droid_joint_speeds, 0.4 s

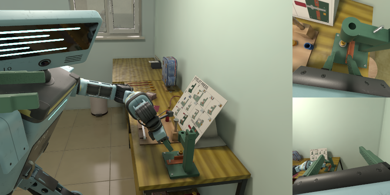R joints 29 78 78 129 -77 74 21, 332 -393 1317, 93 37 -7, 37 -93 2, 110. L joints 102 21 -77 95 -137 91 77, 612 80 858, 51 7 -85, 15 -99 0, 37. Torso joints 363. Base. Camera 512 -693 1431, -1 92 -40, 100 1 1

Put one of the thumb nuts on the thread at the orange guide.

[0.00, 0.00, 0.00, 0.00, 0.00, 0.00, -0.01, 0.00, -0.13, 0.67, 0.11, 0.56, 0.09, -0.08, -0.13, 0.66, 0.000, 0.000, 0.000, 0.000]
